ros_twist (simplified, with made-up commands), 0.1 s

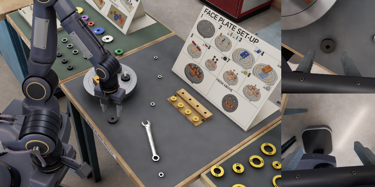R 398 -199 310, 0 0 -100, 0 -100 0, 110. L 299 281 60, 0 0 -100, 100 -7 0, 55. Base. Camera 728 -518 1046, -25 66 -70, 94 35 -1

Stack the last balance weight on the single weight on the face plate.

right_twist: {linear: {x: 0.000, y: 0.000, z: 0.000}, angular: {x: 0.00, y: 0.00, z: 0.00}}
right_gripper: {position: 0.110}
left_twist: {linear: {x: -0.005, y: 0.005, z: -0.077}, angular: {x: 0.00, y: 0.00, z: 0.00}}
left_gripper: {position: 0.055}
cmd_vel: {linear: {x: 0.000, y: 0.000}, angular: {z: 0.00}}
